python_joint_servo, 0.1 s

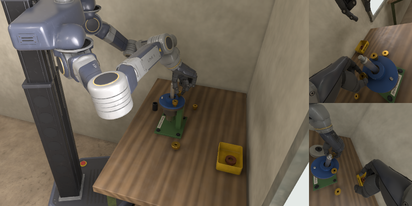R joints 61 98 -82 116 77 -65 42, 465 -173 306, 0 0 -100, 95 31 -1, 17, tips 14 24 125, 15 70 126, 7 43 74, -10 41 66, -22 40 60. L joints 24 52 -63 93 52 -76 -3, 499 -4 188, 0 0 -100, -58 81 0, 7, tips 22 -31 124, 15 -64 125, 7 -44 64, -10 -41 57, -22 -41 52. Torso joints 581. Base. Camera 248 -970 821, 11 81 -58, 99 -12 2
right.servo_j([1.072, 1.710, -1.429, 2.026, 1.343, -1.133, 0.733])
right.gripper.move(0.017)
right.move_thumb(0.014, 0.024, 0.125)
right.move_index(0.015, 0.070, 0.126)
right.move_middle(0.007, 0.043, 0.074)
right.move_ring(-0.010, 0.041, 0.066)
right.move_little(-0.022, 0.040, 0.060)
left.servo_j([0.414, 0.907, -1.102, 1.623, 0.901, -1.324, -0.052])
left.gripper.move(0.007)
left.move_thumb(0.022, -0.031, 0.124)
left.move_index(0.015, -0.064, 0.125)
left.move_middle(0.007, -0.044, 0.064)
left.move_ring(-0.010, -0.041, 0.057)
left.move_little(-0.022, -0.041, 0.052)
torso.move(0.581)
base.move(0.000, 0.000, 0.000)

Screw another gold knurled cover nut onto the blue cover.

right.servo_j([1.075, 1.711, -1.428, 2.029, 1.344, -1.133, 0.733])
right.move_thumb(0.014, 0.024, 0.124)
right.move_index(0.016, 0.069, 0.126)
right.move_middle(0.007, 0.044, 0.073)
right.move_little(-0.021, 0.040, 0.060)
left.servo_j([0.413, 0.907, -1.102, 1.623, 0.912, -1.325, -0.060])
left.gripper.move(0.000)
left.move_thumb(0.016, -0.060, 0.112)
left.move_index(0.021, -0.034, 0.112)
left.move_middle(0.007, -0.045, 0.063)
left.move_ring(-0.011, -0.042, 0.056)
left.move_little(-0.021, -0.042, 0.051)
